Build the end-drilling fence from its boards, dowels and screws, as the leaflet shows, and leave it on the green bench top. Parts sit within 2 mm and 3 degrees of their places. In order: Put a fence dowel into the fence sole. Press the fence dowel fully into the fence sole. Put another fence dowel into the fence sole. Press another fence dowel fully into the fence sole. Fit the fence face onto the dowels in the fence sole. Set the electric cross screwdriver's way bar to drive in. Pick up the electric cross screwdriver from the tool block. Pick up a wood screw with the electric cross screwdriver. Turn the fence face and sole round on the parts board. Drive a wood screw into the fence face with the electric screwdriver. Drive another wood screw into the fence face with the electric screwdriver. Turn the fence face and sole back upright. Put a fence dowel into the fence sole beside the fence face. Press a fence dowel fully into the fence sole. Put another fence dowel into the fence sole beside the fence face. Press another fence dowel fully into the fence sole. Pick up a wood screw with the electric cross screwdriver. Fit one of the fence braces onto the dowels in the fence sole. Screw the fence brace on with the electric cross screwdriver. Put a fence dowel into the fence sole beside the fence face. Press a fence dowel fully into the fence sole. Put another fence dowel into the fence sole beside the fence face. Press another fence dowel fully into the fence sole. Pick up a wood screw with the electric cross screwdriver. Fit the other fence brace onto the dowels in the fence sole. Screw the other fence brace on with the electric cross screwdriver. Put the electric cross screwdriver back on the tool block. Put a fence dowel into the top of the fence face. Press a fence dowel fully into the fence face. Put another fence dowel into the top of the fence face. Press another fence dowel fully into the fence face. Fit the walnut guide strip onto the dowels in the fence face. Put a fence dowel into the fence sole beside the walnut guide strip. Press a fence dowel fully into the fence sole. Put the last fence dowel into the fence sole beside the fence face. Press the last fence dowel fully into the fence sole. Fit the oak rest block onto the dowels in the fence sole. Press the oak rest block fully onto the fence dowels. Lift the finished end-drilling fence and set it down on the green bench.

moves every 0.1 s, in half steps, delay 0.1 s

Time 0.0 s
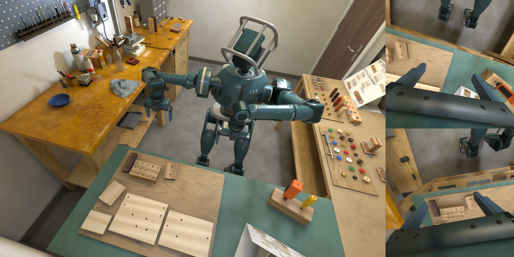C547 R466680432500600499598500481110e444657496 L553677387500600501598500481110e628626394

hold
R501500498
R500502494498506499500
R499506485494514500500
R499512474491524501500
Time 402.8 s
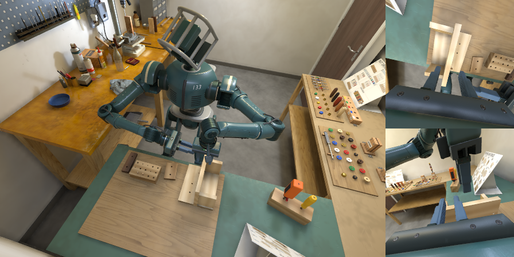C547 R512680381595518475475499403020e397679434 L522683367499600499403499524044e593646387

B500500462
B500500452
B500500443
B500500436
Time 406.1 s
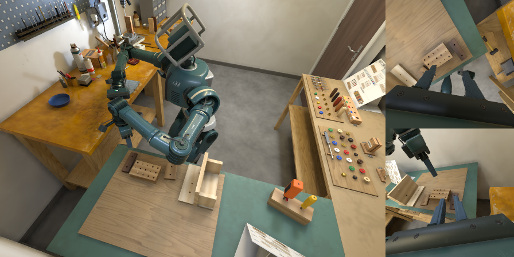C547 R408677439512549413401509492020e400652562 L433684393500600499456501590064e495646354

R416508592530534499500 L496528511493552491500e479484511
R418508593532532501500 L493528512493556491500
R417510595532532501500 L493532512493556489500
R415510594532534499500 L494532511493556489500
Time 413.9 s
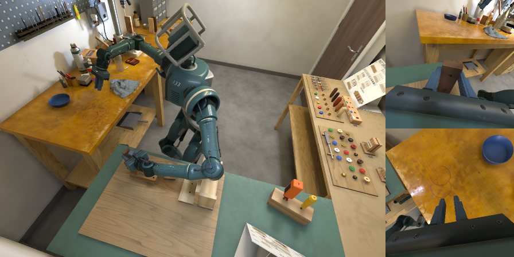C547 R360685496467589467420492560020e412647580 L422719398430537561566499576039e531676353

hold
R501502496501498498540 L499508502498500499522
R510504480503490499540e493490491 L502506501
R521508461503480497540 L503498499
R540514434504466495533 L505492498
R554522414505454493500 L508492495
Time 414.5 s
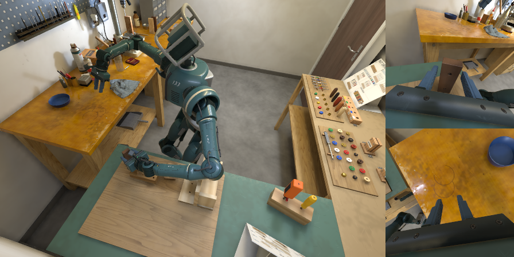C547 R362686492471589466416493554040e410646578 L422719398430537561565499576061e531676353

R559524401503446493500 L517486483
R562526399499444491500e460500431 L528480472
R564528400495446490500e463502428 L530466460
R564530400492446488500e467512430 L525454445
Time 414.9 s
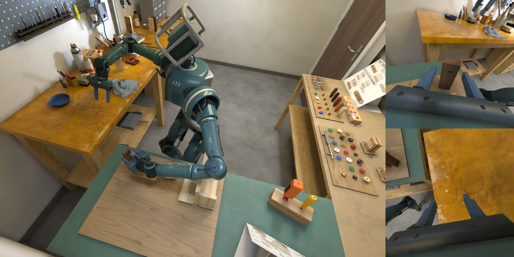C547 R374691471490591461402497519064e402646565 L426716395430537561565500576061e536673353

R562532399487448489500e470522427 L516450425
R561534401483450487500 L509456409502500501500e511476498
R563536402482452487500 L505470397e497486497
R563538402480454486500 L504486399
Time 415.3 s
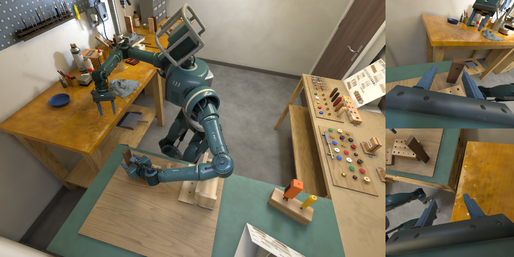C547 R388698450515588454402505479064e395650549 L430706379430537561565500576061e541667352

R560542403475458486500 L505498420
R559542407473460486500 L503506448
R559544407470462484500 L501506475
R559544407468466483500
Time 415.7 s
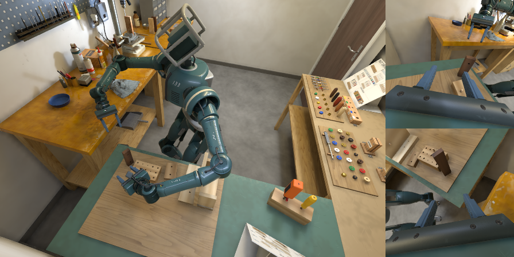C547 R401707429540576449415509448064e392662531 L430705362430537561566500575061e538667352

R557544411468470483500
R553542415469474486500
R543534433475482488500
R528522455482488491500
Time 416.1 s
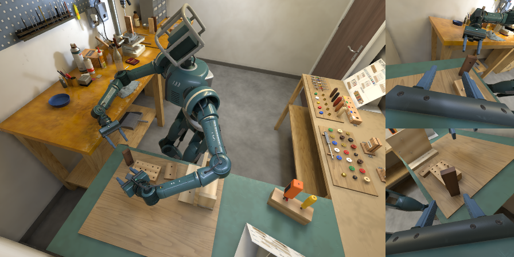C547 R413716409561558445431504428064e398679512 L430705361430537561566500576061e538667352

R512512479491494496500
hold
R498500499
hold
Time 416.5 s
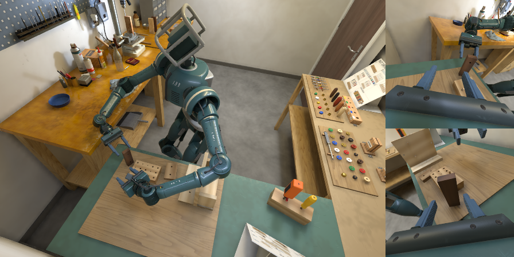C547 R417719403566550444435500424064e402684505 L430706361430537561565500576061e538667352

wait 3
R504502495498500499500
R509506488
R516512480
R522516476498502499500
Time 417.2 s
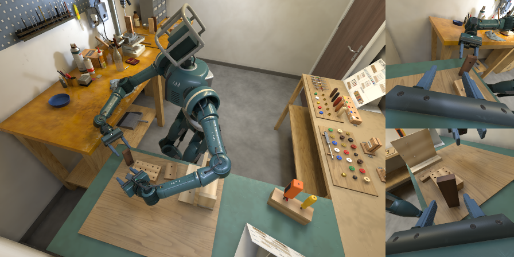C547 R417720402566550444435500424064e402684504 L430706361430537561565500576061e538667352

R524516477
R520516482
R513510488
R509506493
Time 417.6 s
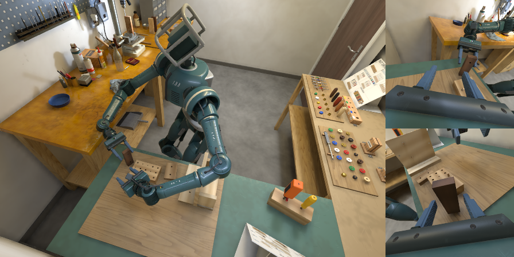C547 R422723397566549443435499424064e405686501 L430706361430537561565500576061e538667352

hold
hold
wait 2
R500500500500500500460
R500500500500500500460
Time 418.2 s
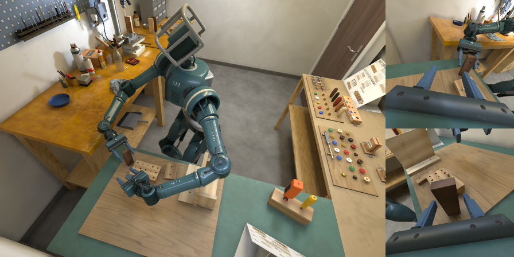C547 R423724396566549443434499424064e405687500 L430706361430537561565500576061e538667352

R500500500500500500460
R500500500500500500460
R500500500500500500460
R500500500500500500490
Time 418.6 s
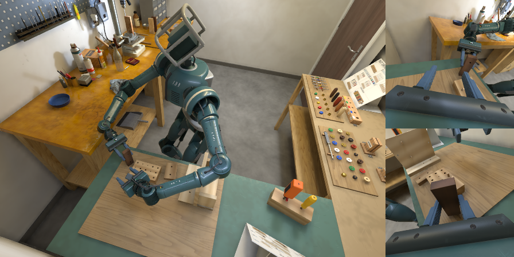C547 R423724396566549443434499424040e405687500 L430706361430537561565500576061e538667352

R500500500500500500490
R500500500500500500490
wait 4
R500490500 L500484500
R500476500 L500464500
R498450499 L500438500
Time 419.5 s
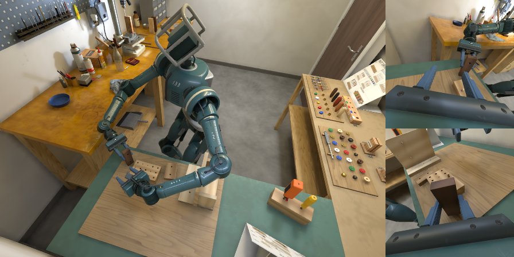C547 R423723396566549443434499424039e405686500 L430703361430537561565500576061e538667352

R498430499 L500420500
R500408500 L500412500
R500396500e476442506 L500416500
R498388499 L500432500
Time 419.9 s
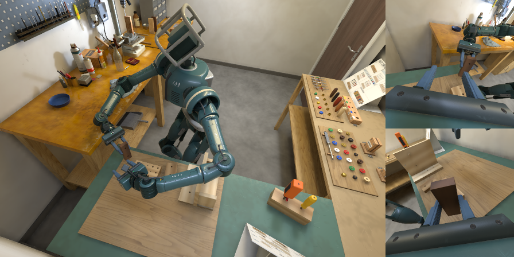C547 R423703396565549443434499424039e400676502 L430684361430537561566500576061e540662352

R498388499 L500454500
R498388499 L500476500
R499394497
R501418498
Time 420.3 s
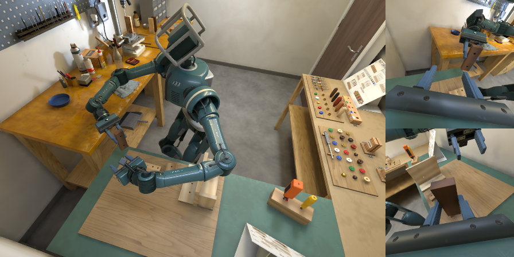C547 R422682396565549443435499424039e398667502 L430678361430537561566500575061e540661351

R501444498
R500472500
hold
hold
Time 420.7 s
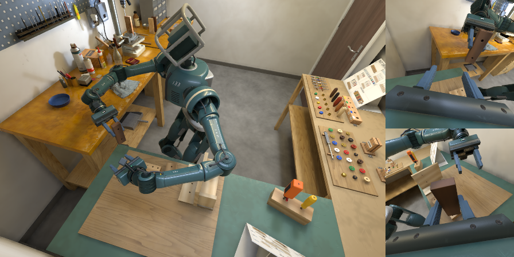C547 R423672396566549443435499424039e397660500 L430678361430537561566500576061e540661351

R498500499
B500500501
B500500506
B500500515
B500500527
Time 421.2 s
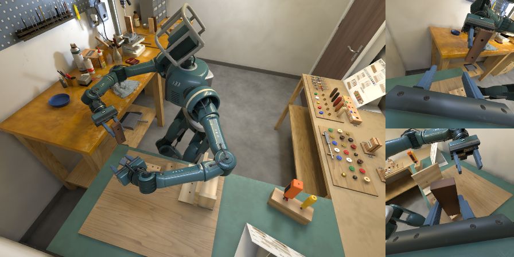C547 R423672396566549443435499424039e397660500 L431678360429537561565500576061e541661352

B500500538
B500500548
B500500557
B500500564
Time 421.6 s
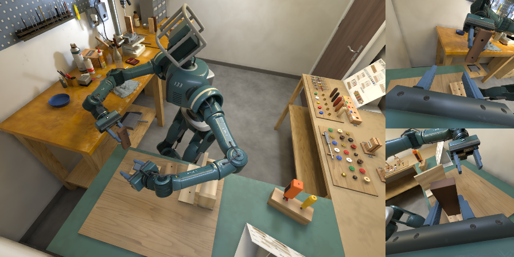C547 R433672387572549451444499417039e396660488 L445678353423537553557500582061e555661356

B500500570
B500500575
B500500578
B500500580
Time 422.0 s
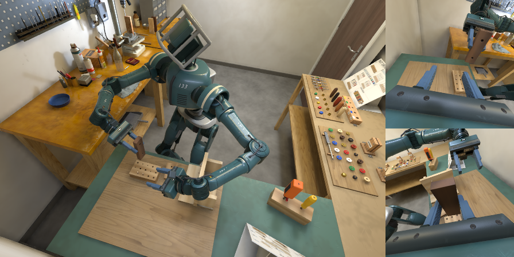C547 R455672374580549467462499407039e398660465 L473678343414537536538500592061e580661369

B500500579
B500500576
B500499573
B500499568
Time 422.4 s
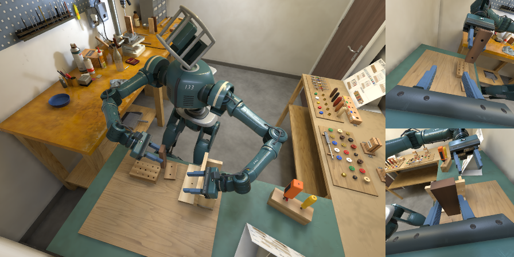C547 R482672365586549487485499401039e405660440 L507678339408537515516500599061e605661389

B500500562
B500500553
B500500544
B500500534
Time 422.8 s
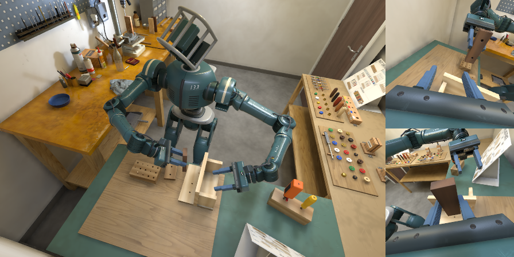C547 R505672362587549503504499400039e415660421 L534678341407536497497500600061e621661409

B500500523
B500500512
hold
hold
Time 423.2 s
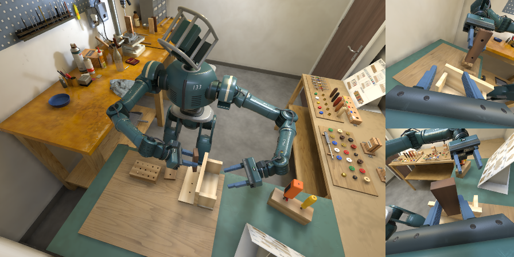C547 R514672362586549509511499401039e420660415 L545678344407537490489500599061e626661418

hold
hold
R497498501 L499502502500500500479
R482494502501506503500 L494514515500506496500
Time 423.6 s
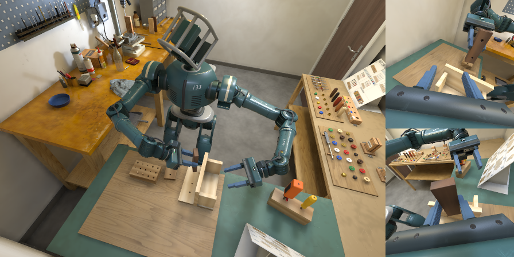C547 R514672362587549509511499401039e420660415 L544678344407537490489500599061e626661418

R462490505504514506500 L490530532499512491500
R432488511505526508500 L485552552501518487500
R407490514508534514500 L479570567499524485500
R394492515510538514500 L477584571499526485500
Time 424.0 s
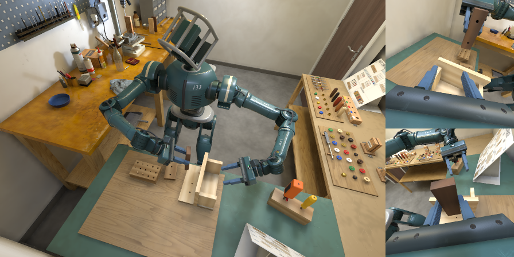C547 R503670364584554498497502400039e411658419 L542686352410543499499500600053e627661419

R391498516510540514500 L479592567499526485500
R389502516509540516500 L482594559499524485500
R389502516509540516500 L484590554499520485500
R387506517511542517500e442464574 L489572541500516489500
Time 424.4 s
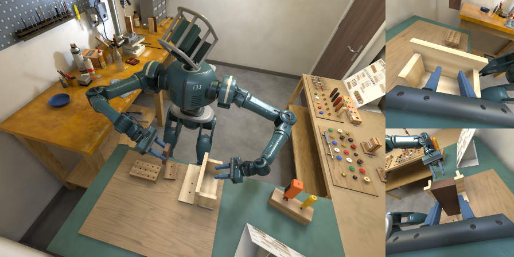C547 R479670367574564478466507406039e392651433 L538706366416553515518500598040e626664419

R389508518511542517500e451466573 L494548528500510494500
R389508518509540516500e458476572 L498524512
R386508519510540514500e462486573 L499508504499502497500
R385510521510540514500e470488568
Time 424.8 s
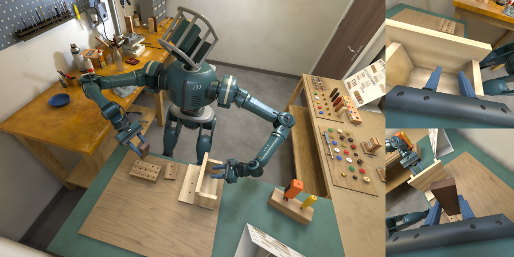C547 R455671371557573462438507422039e381645450 L536715371420556520524500597040e625666418

R385514521511540517500 L500500500500500500500
R385516521510542519500
R386516519509542516500
R387518521509540516500
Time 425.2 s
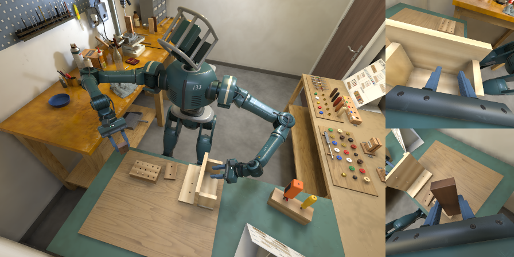C547 R430674376534582453416503445039e375643464 L536715371420557520524500597040e625666418

R389524522509540516500
R393530522509538516500
R400534520508534514500e494506534
R425534517507526511500e496500528
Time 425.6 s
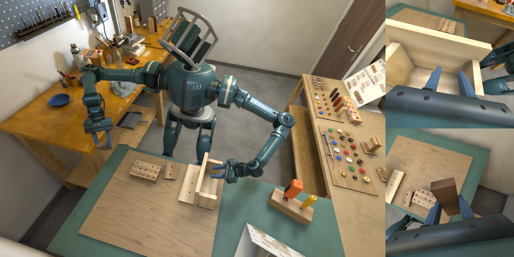C547 R406680381511587452404496472039e372645474 L536715371420557520524500597040e625666418

R451528511503518508500e498502516
R479514505502508505500e499508504
Re499500502
R500502500
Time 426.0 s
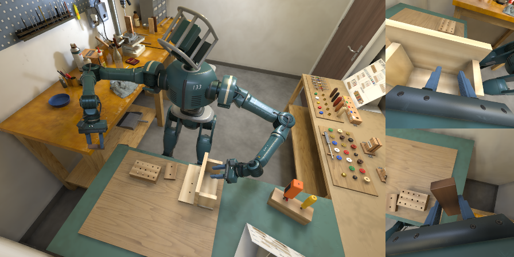C547 R397685383501589454402492482039e372646478 L536715371420557520524500597040e625666418

hold
hold
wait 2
R522500498497494497500 L495502502
R546504496496488494500 L488506504
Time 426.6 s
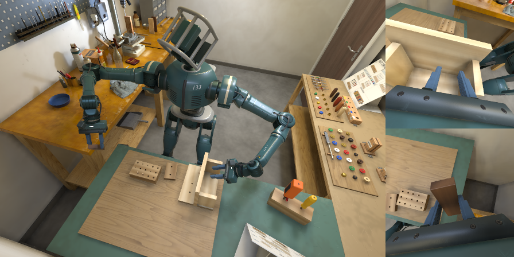C547 R397685383501589454402492482039e372646478 L536715371420557520524500597040e625666418

R575508494493480491500 L480510507500498500500
R599512493492472488500 L475514510
R612512491490468488500 L472512511502498501500
R614514492489468485500 L476508508
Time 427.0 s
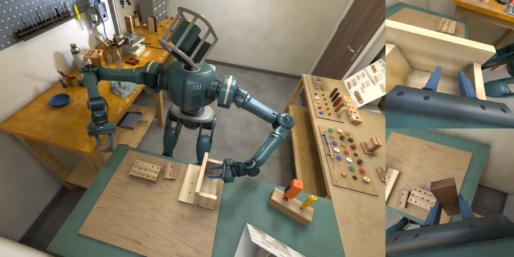C547 R412687381513586451405497468039e372646475 L532717373420557519523500597040e624668417

R615516495489468485500 L483504504
R614516494489468485500e509506459
R614518494489468485500e515504450 L497500501
R614522494490468486500
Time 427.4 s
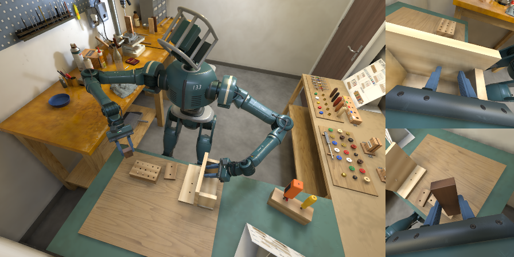C547 R437690379534579450415502447039e373648467 L529718374420556519523499597040e623669416

R611524495490468488500
R611524495488468487500
R608528496489468485500
R608530496490468486500e532528437
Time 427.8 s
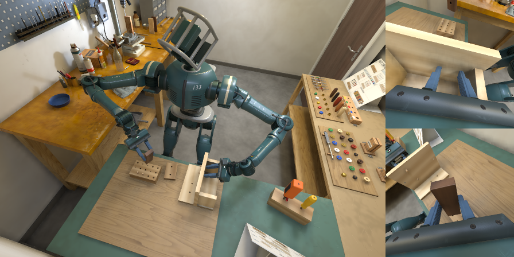C547 R464696378555570455433505426039e379654451 L529718374420556519523499597040e623669416

R608534498490470486500e539530436
R606536497490470488500
R604538497490470488500
R604536497488470487500
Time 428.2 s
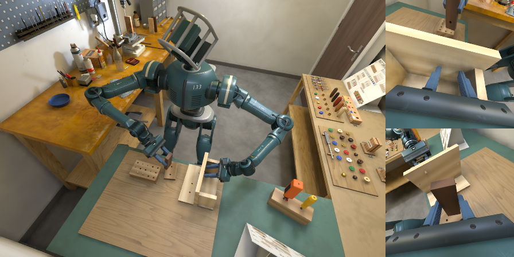C547 R485702377569562464450505413039e386659441 L529718374420556519523499597040e623669416

R601536498488470487500
R594536499490472488500
R574528498493480491500
R549520499496486494500
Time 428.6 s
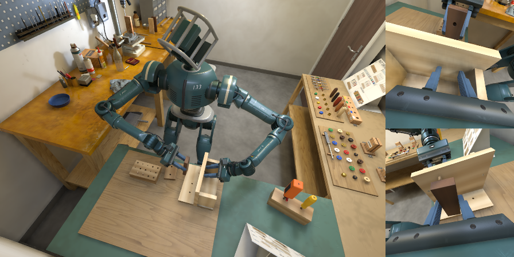C547 R507710376582553476471501404039e399672430 L529718374420556519523499597040e623669416

R523510500
R506504500
hold
hold
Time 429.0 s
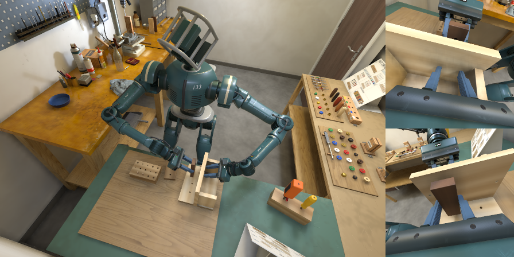C547 R513713376584550480477500403039e404677427 L529718374420556519523499597040e623669416

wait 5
L498500499
R499500502
hold
L497500501
hold
hold
